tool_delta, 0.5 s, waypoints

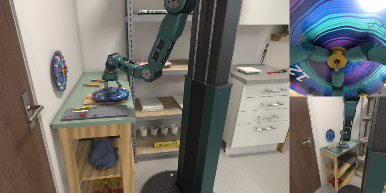R -222 432 1127, 0 100 0, 65 0 -76, 29, tips 0 -23 137, 20 11 136, -20 11 137. Base. Camera 1330, 0 38 93, 100 0 0

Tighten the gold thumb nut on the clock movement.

R499500499499500590479t500505499i495497498m506496498
